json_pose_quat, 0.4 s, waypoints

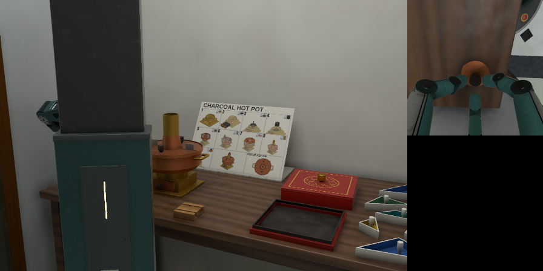R 301 186 63, 0 0 -100, -51 86 0, 27, tips 0 -22 152, 19 11 152, -19 11 151. Base. Camera -1178 -171 542, 97 -8 -23, -8 -100 0
{"arm": {"position": [0.301, 0.186, 0.063], "rotation": [0.001, 0.266, -0.964, 0.000], "gripper": 0.027, "thumb": [0.000, -0.022, 0.152], "index": [0.019, 0.011, 0.152], "middle": [-0.019, 0.011, 0.151]}, "base": [0.000, 0.000, 0.000]}

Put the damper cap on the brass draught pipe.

{"arm": {"position": [0.301, 0.186, 0.038], "rotation": [0.000, 0.266, -0.964, 0.000], "gripper": 0.024, "thumb": [0.000, -0.021, 0.152], "index": [0.018, 0.010, 0.152], "middle": [-0.019, 0.011, 0.152]}}
